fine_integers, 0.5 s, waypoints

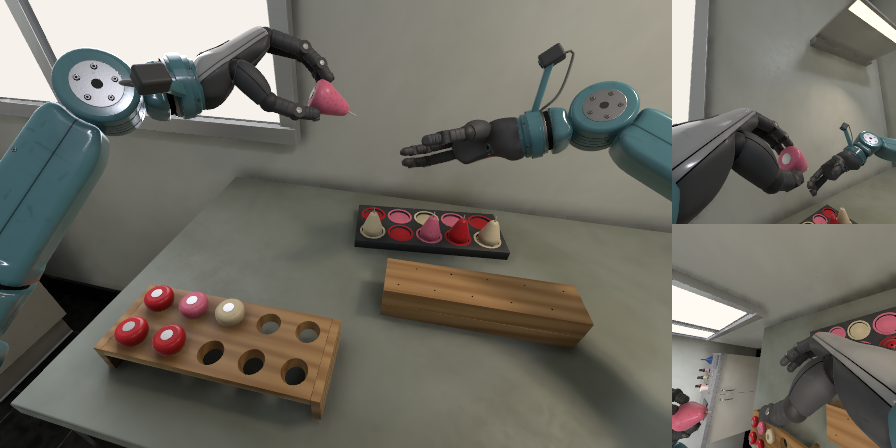R 586 -268 238, 7 100 -4, 76 -8 -64, 66, tips 15 6 124, 21 87 125, 4 87 125. L 592 -113 328, -15 -86 -48, -65 45 -61, 33, tips 15 -20 124, 24 -68 125, 6 -68 125. Base. Head -16 38. Camera 190 -24 442, 76 -22 -61, -28 -96 0
58579,-26810,23774,-15246,-6465,-7279,6593,1463,611,12417,2129,8676,12532,401,8732,12507,59162,-11349,32789,7290,-22411,12296,3291,1515,-2003,12440,2414,-6796,12516,634,-6792,12534,0,0,0,-2806,6617

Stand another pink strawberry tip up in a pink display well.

58296,-18567,28672,-10622,-3267,-8455,6646,1468,622,12415,2125,8696,12531,404,8746,12506,59266,-11356,32713,7307,-22420,12292,1842,1620,-3658,12056,2298,-6025,12335,611,-5902,12243,10,-1,0,-2829,6599
